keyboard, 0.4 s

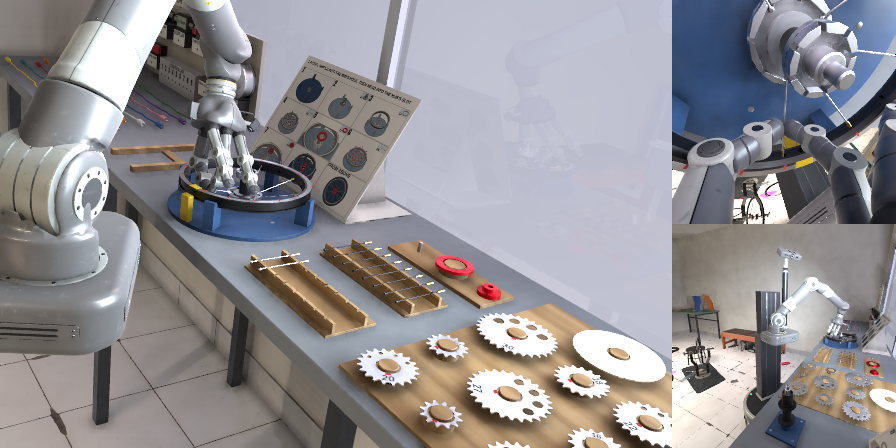R -177 489 1312, 3 91 -41, 63 -33 -71, 0, tips 0 -12 175, 30 109 170, 0 9 178, -30 114 166. Base. Camera 552, 6 38 92, 99 -15 0

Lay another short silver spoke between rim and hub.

> f2 k2 j2
